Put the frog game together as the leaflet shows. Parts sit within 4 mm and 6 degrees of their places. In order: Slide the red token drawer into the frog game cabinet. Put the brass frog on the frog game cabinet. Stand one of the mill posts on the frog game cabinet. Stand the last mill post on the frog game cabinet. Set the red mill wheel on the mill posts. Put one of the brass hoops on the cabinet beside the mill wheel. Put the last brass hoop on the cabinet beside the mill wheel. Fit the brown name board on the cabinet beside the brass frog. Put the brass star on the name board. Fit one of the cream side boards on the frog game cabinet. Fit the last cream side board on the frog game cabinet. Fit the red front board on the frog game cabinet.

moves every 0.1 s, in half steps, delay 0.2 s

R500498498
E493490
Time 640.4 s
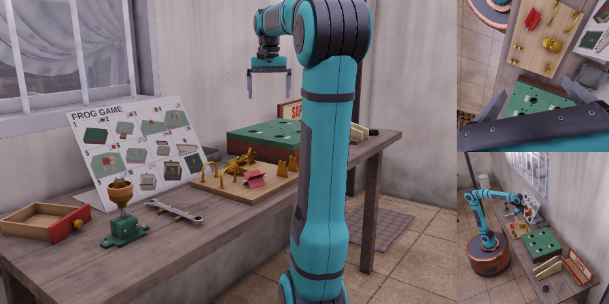C516 R532546565500600500401500514110

E477467
E459441
E449428
E456439
hold
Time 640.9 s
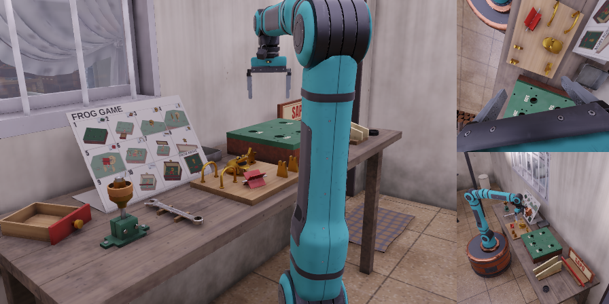C516 R532546565500600500401500514110

hold
hold
hold
hold
hold
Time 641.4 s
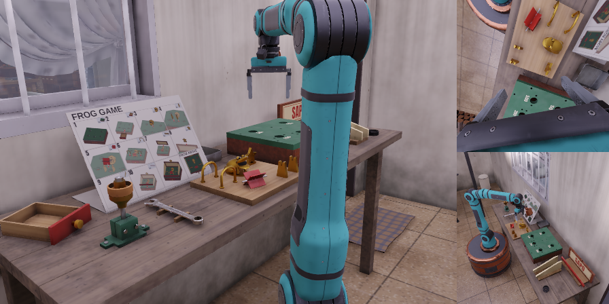C516 R532546565500600500401500514110

hold
E506508
E520531
E542565
E563598
E577620
E580626
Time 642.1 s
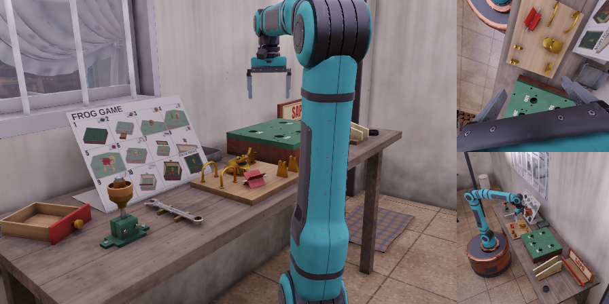C516 R532546565500600500401500514110

E571613
E552583
hold
hold
hold
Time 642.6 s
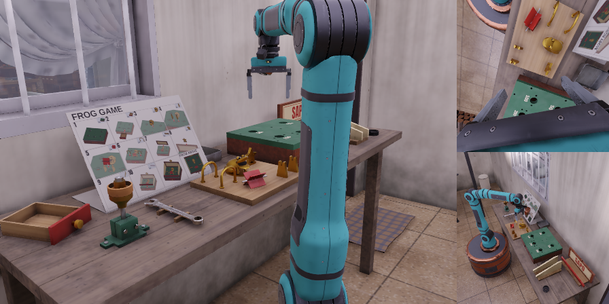C516 R532546565500600500401500514110

hold
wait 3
E494504
E472517
E444534
E425545
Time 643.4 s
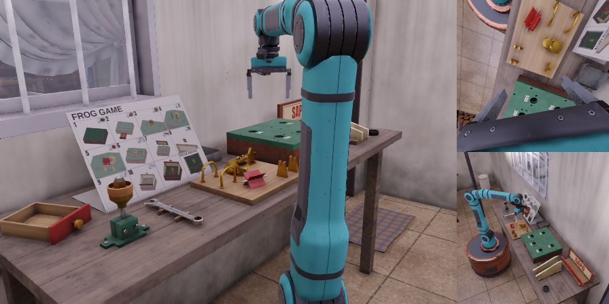C516 R532546565500600500401500514110

E427544
E450530
hold
hold
hold
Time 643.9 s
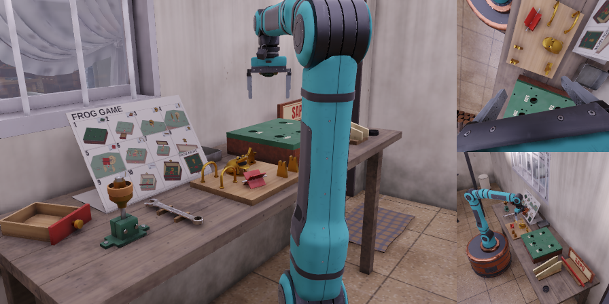C516 R532546565500600500401500514110

hold
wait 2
B499500500
B490500500
B475499500
B459499500
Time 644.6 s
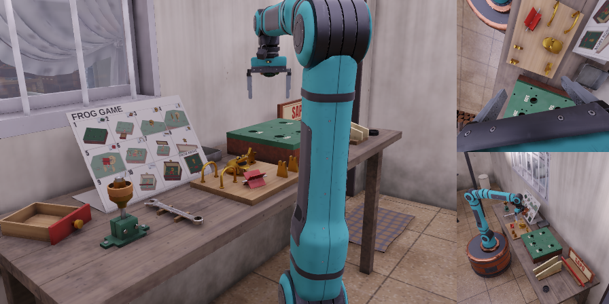C516 R532546565500600500401500514110

B448498500
B443498500
B446498500
B454499500
B468499500
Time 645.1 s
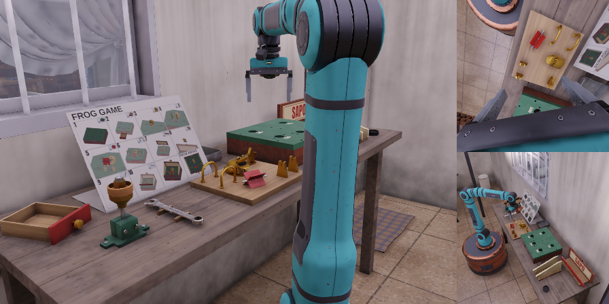C516 R530546541500600500401500514110

B484499500
hold
hold
hold
hold
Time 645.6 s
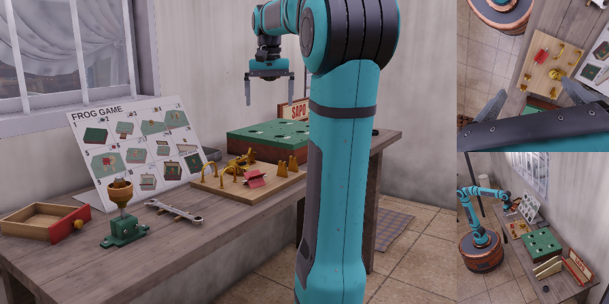C516 R529547530500600500401500514110

R475504495502500500500
R447514495506502499500
R412524492508502499500
R391526485510504499500
R377526478512504498500
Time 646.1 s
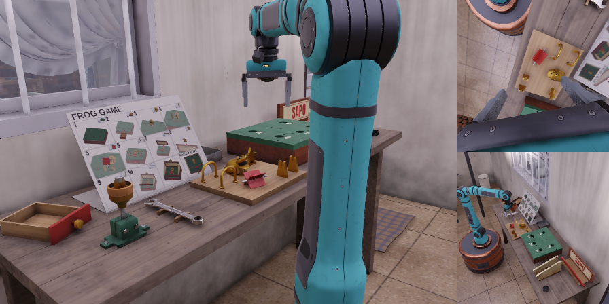C516 R523548530500600502401500515110

R372520473512504498500
R371514468512504500500
R372510465512504500460
R371508461512504500460
R372506458512504500460
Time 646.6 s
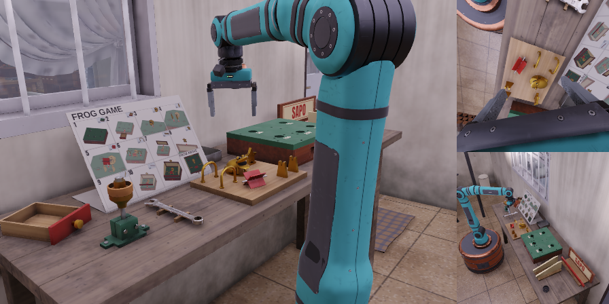C516 R494553524503599511402501518105

R373506455512504500460
R375504453512504500467
R377504447510504500500
R378502446510504500500
R381502442510502500500
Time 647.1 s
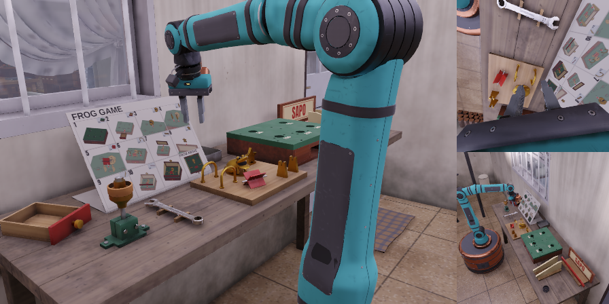C516 R469555516505598519402501521032

R382500438512502499500
R385498434512504497500
R386498430512504497500
R388502428510504498500
R391506426510504500500
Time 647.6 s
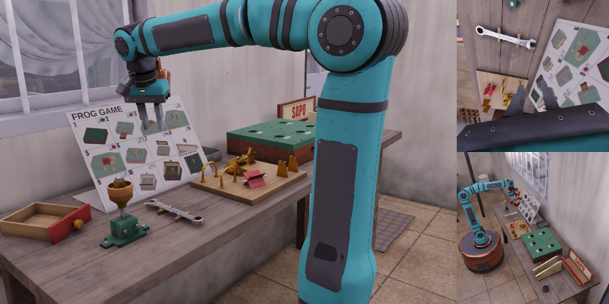C516 R443556503507596527403501523032

R395516425512504499500
R399526427512504499500
R411540430512504497500
R423552438510504497500
R438566447510504497500
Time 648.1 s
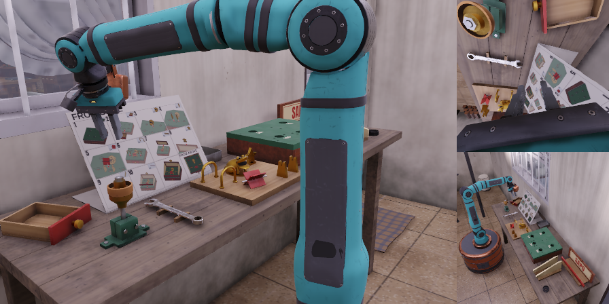C516 R419559488510593536404500526032

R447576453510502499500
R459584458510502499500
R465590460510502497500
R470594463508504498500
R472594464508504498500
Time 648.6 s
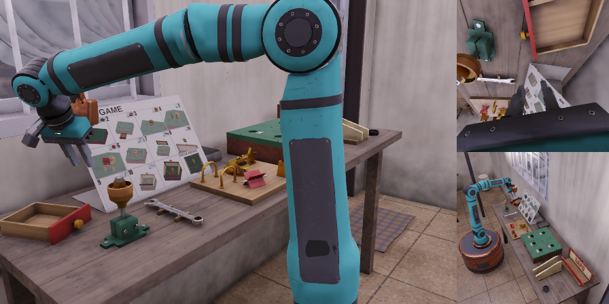C516 R406575477513589543404500529032

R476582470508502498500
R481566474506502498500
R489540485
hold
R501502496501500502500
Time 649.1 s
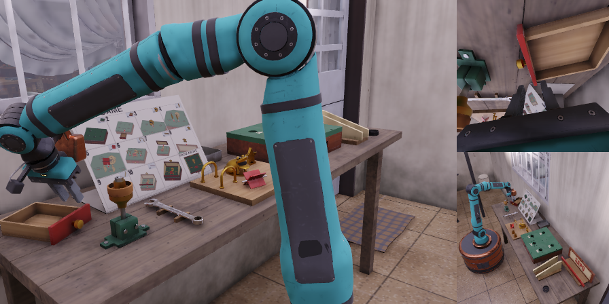C516 R401594471516587547405501531032

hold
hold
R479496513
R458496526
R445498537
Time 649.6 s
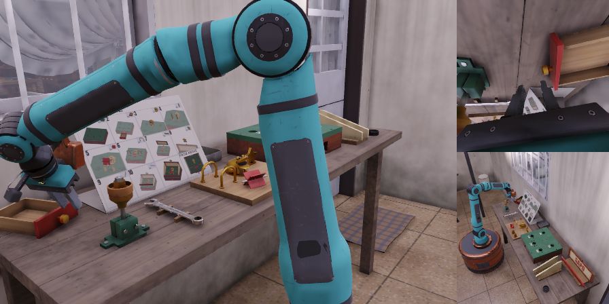C516 R400595470516587548405500531032

R448498534
R468498523
R485496511
hold
hold
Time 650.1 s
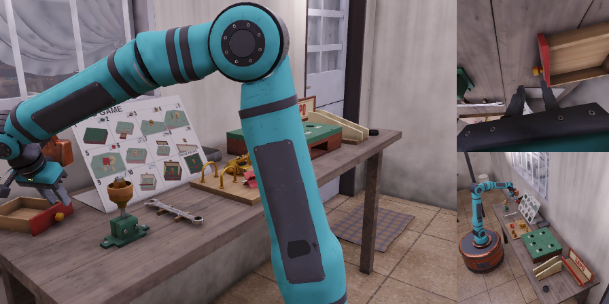C516 R390595477516587547405500531032

hold
hold
hold
R501496497
R503494495
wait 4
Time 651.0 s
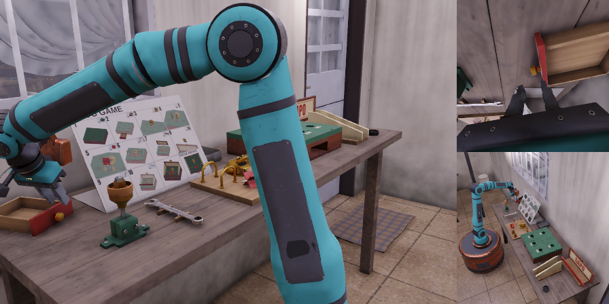C516 R390595477516587548405500531032

R488500508
R477500518
R466502526
R470500525
R480500515
hold
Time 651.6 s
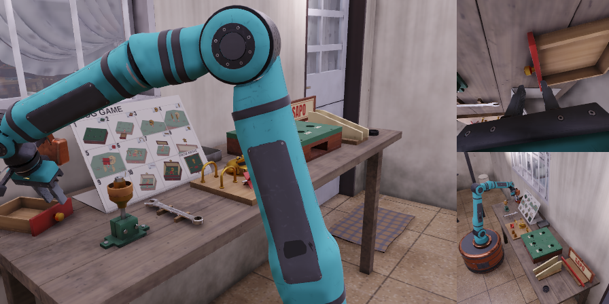C516 R386595480516587547405500531032

hold
hold
R504514507
R507530515
R509540520
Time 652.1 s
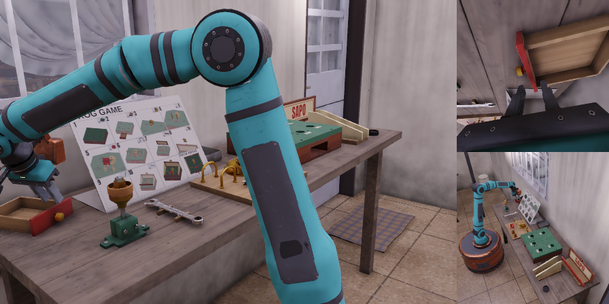C516 R384596482515587548405500531032

R509538520500502500500
R508530518
R507526515
R504514507
hold
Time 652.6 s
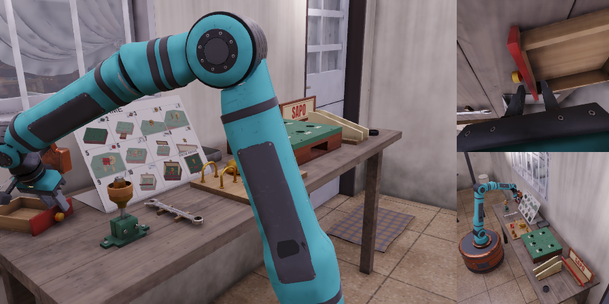C516 R386605487516587547405500532032

R502498499
R502498499500500500468
hold
R501496497
R501496497
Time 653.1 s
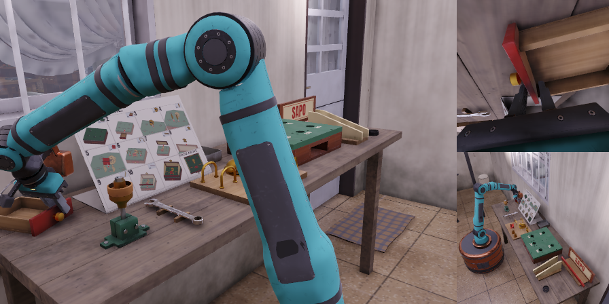C516 R386605487516587547405500532010

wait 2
R501470497
R501442497
R503410497
R508396497
R524384496
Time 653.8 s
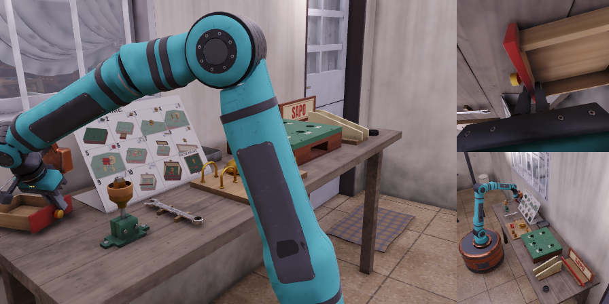C516 R386600487516587547405500532010

R542380494500504500500
R560378490
R568378489500506500500
R573380489502506499500
R575382490502506499500
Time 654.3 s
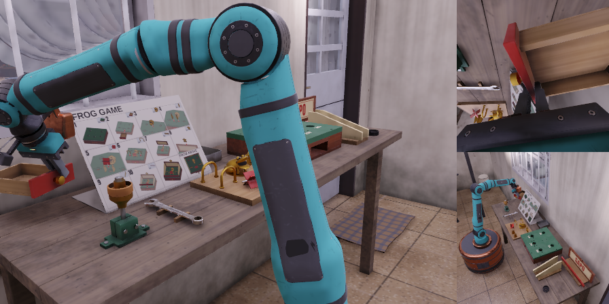C516 R393575486517587547406501533010

R583388493500506500500
R592396495501506502500
R606408502501508502500
R614420506
R622436512500508500500
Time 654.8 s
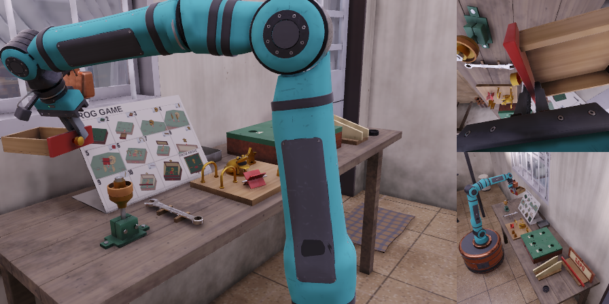C516 R411551485519587546407500538010

R628450515
R632462519500508500500
R634472521502506499500
R635480521502506499500
R635488524502506499500
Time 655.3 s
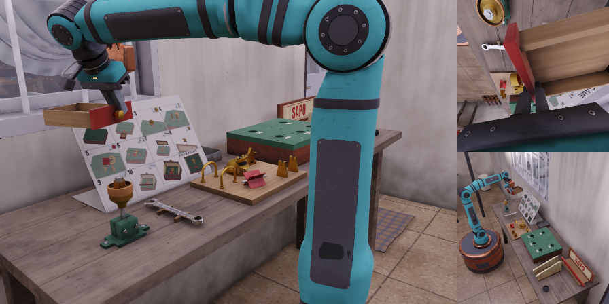C516 R438539488521587545409500542010

R636492528500506500500
R634496532500506500500
R634498535500506500500
R633498539502506499500
R632496544502506499500
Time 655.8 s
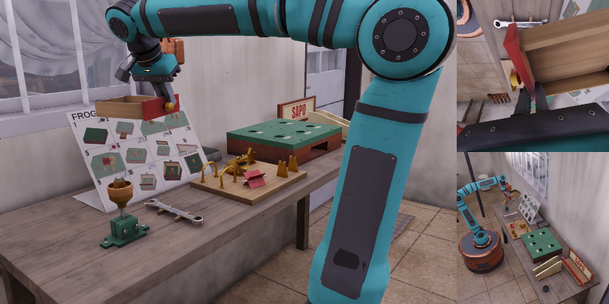C516 R468538495523587544411501546010

R629498546502506499500
R626498551503506501500
R625498556503506501500
R624496563502506499500
R620496566502506499500
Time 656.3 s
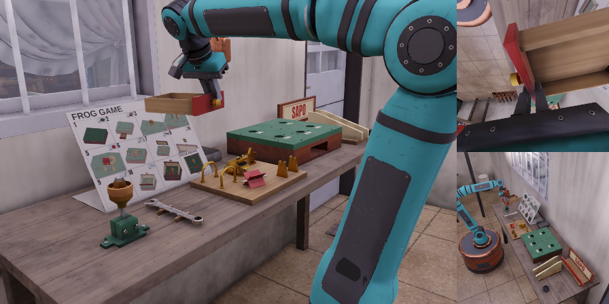C516 R496538505525587543414500550010

R618496569502506499500
R617498574502506499500
R616498576502506499500
R612500580502506499500
R611502583502506499500
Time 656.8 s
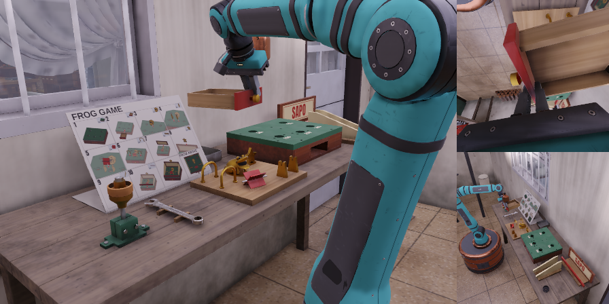C516 R522538520527587542416500554010

R610504583502506499500
R610508585502506499500
R607514586502506499500
R605520591502506499500
R599530591500506500500
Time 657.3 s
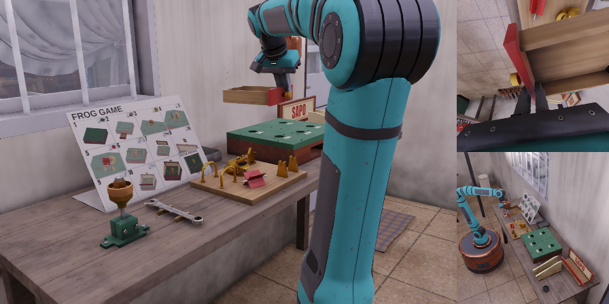C516 R547539538529587540418500558010

R591542592500506500500
R585554592502508499500
R574566592
R566572588502506499500
R554566578
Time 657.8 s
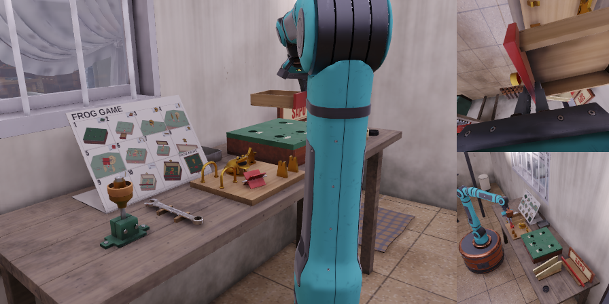C516 R567548557531587539421501562010

R540552560501504502500
R523530535
hold
hold
hold
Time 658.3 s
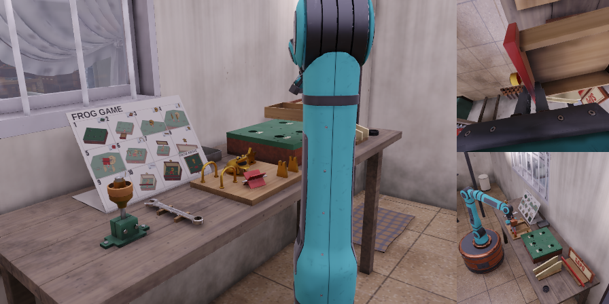C516 R577560571532587538423500564010

hold
hold
R497498500
R497498500
hold
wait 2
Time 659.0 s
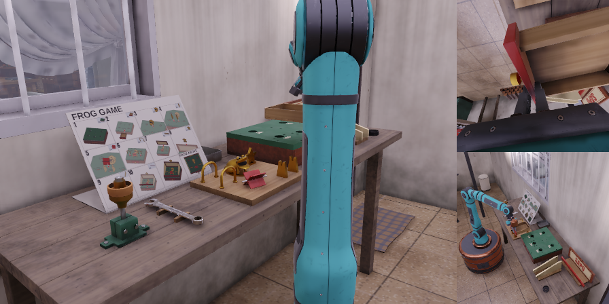C516 R577560572532587538423500564010

R524504501
R554512502500502500500
R590520506
R611522509500504500500
R627520511
R630520511502504499500
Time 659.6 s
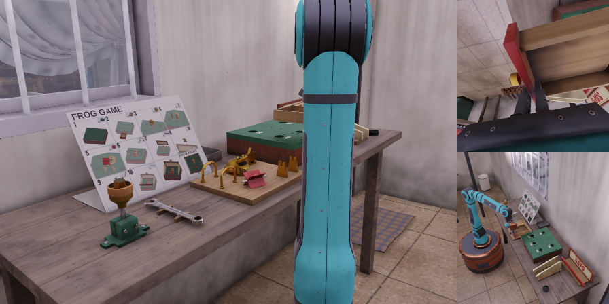C516 R589563573532587538424500565010

R623528508503504500500
R609544507502504499500
R587564506502504499500
R568580504500504500500
R554590503
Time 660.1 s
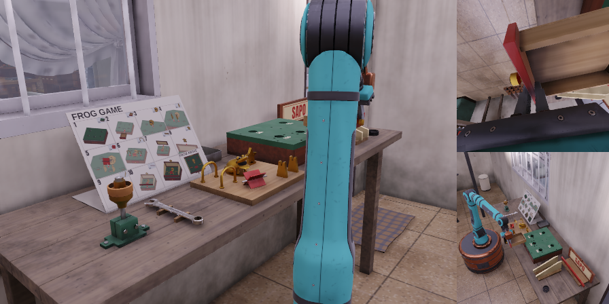C516 R615572575533587537425500567010

R548594502500502500500
R545596502501502499500
R539590504501504499500
R519580512
R498562521
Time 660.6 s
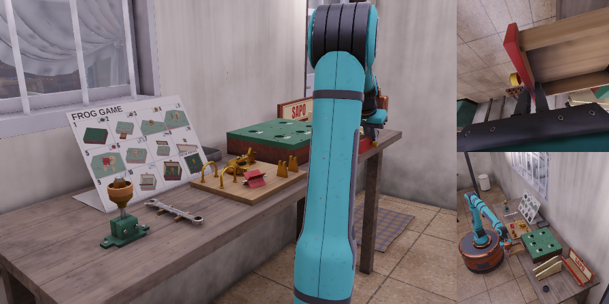C516 R626593576535586537427500568010

R477538528
R470516529
R477500519
R487498510
hold
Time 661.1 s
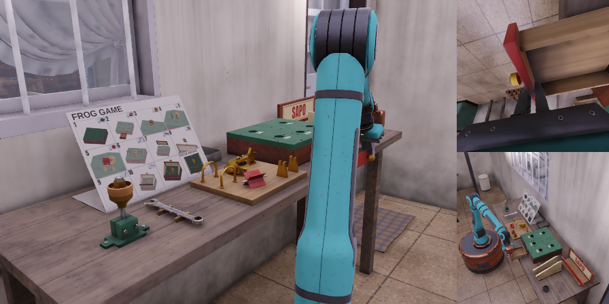C516 R624602582535586536428500569010

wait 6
R493494501
R487494507
R481494512
R478496515
R480496516
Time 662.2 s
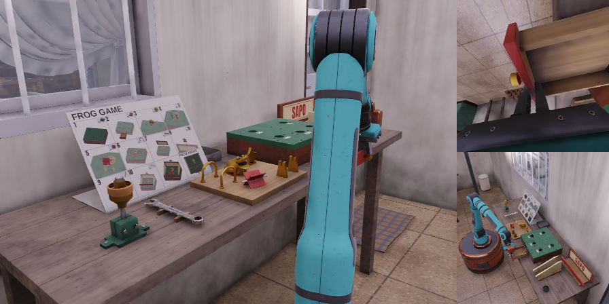C516 R622602583535586536428500569010

R480496516
R486496511
hold
hold
hold
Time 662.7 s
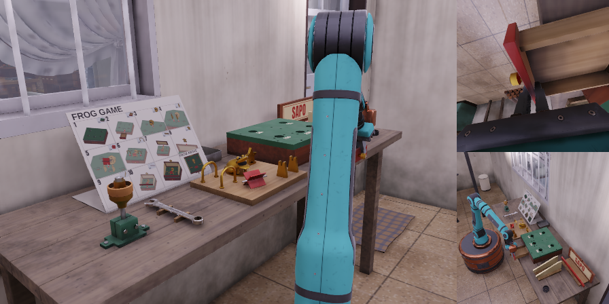C516 R619602586535586536428500569010

hold
R481496515
R461496534
R442496552
R433498561
R431498561
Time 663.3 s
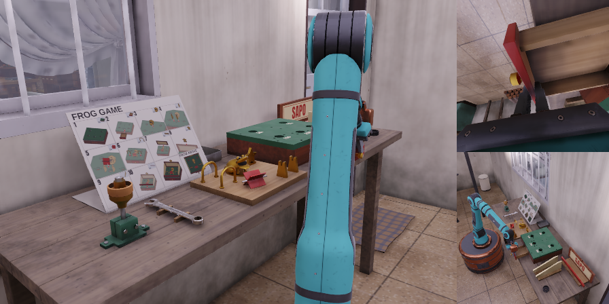C516 R615602590535586536428500569010

R431496561
R437496555
R447496548
R465496530
hold
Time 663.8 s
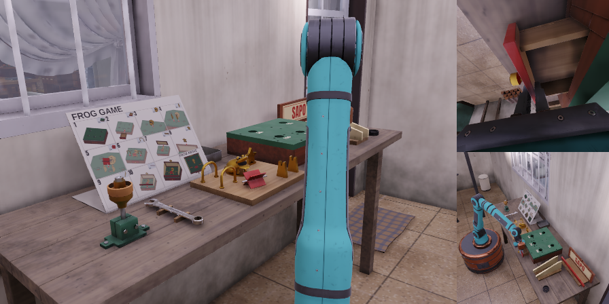C516 R600602604535586536428501569010

hold
hold
hold
hold
R499498499500500500512
hold
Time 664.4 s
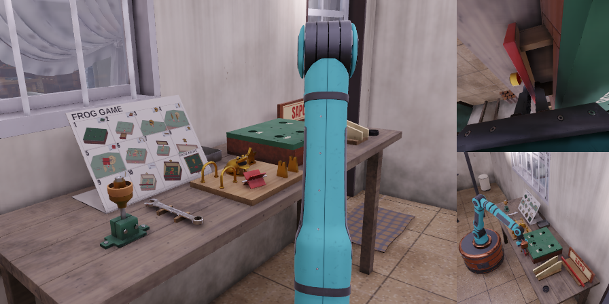C516 R598602606535586536428500569010

hold
hold
R499486499
R499464499
R504448490497500503500
R513446473494500506500
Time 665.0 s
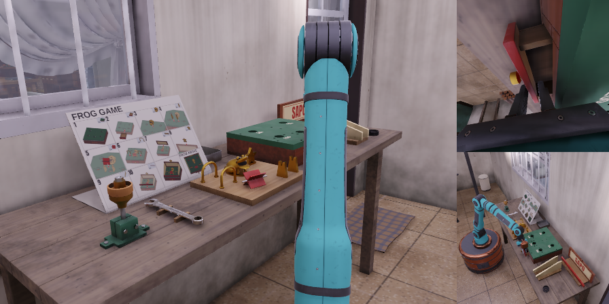C516 R598601606535586536428500569022

R524462452490500510500
R533482433487500512500
R533508427486500514500
R524532436487500512500
R510550455491500508500
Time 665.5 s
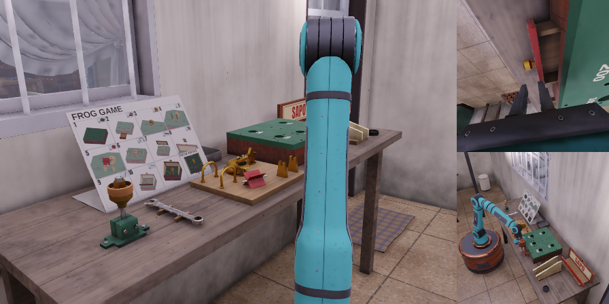C516 R603593596529591530428500569022

R495554477
R482544498
R473524515
R470508523
R471500525
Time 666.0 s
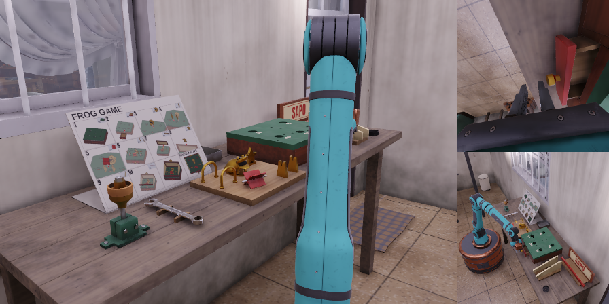C516 R602603591525593526427500569022

R474498522
R475498521
R480496516
hold
R494496503
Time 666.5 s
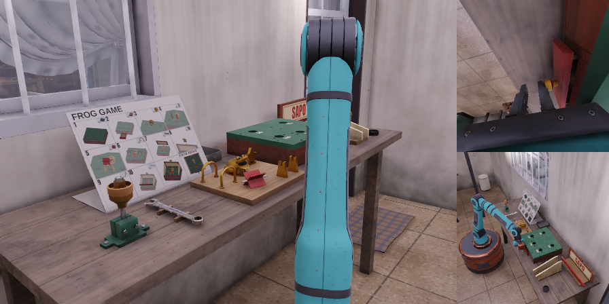C516 R597604596525593526428500569022

hold
hold
R503482492
R508462482
R498434472
R480418464
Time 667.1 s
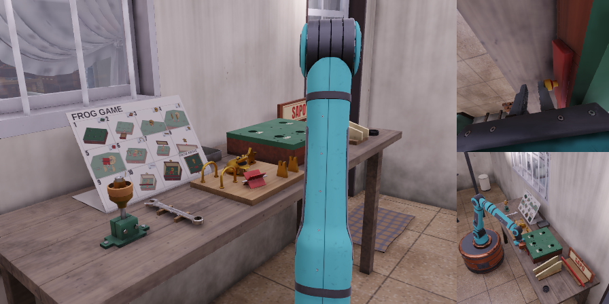C516 R597602596526593526428501569022

R445420456501500499500
R414432450503500497500
R391448443504498496500
R383456443504498496500
R381464441504498496500
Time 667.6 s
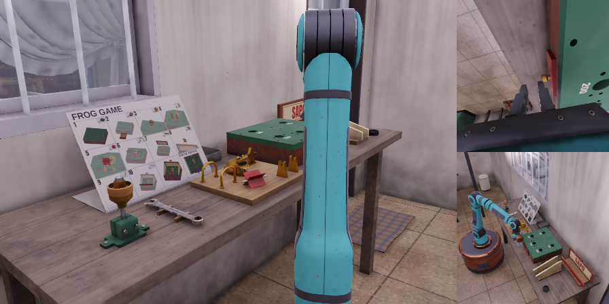C516 R584587587527592528427500569022

R380470442504500496500
R379478444504498496500
R377486442504498496540
R378492442506498497540
R378496441506500497540
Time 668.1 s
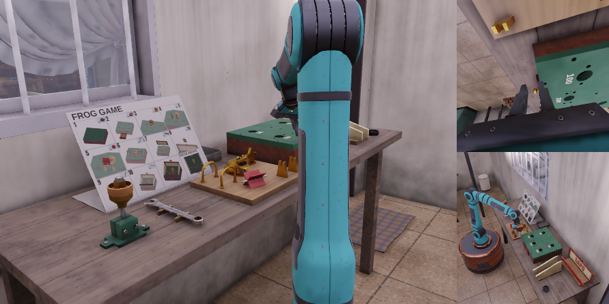C516 R558581575530590532427501568036

R378498441504500496540
R378500441503498497534
R383504444503498497500
R390508446504498499500
R396512448504498499500
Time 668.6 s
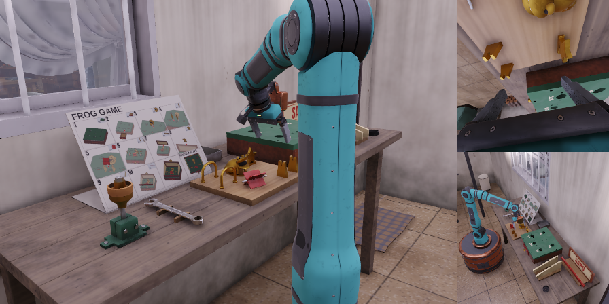C516 R531581562533588535426501567110

R399512451504498499500
R400514452503498497500
R403516455503500497500
R415516458503500497500
R431512465
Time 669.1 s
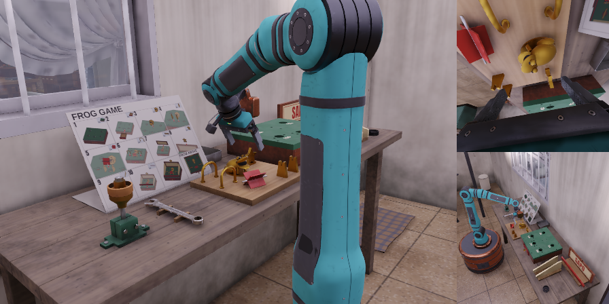C516 R509584552535586538425500567110

R459504478
R481502488
hold
hold
hold
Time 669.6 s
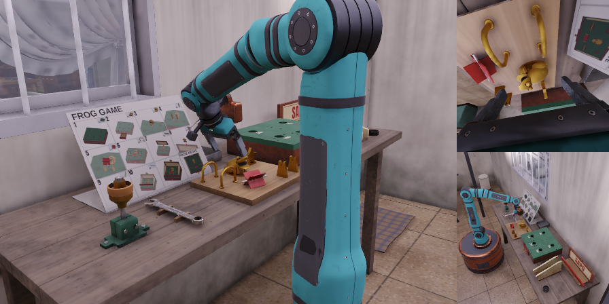C516 R499586547535585539426500567110

R501496499
hold
hold
R504496499
hold
R503496497
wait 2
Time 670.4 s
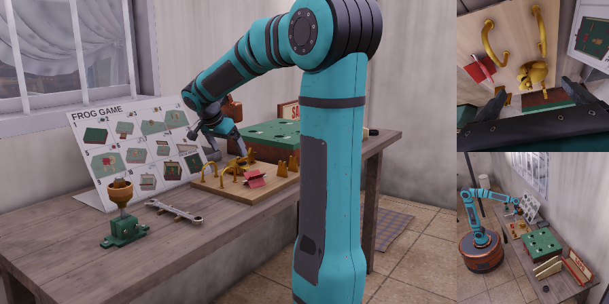C516 R499586547535585539425500567110

R508514506
R518534514
R526554523
R528562526
R525560526501500499500
R523552523
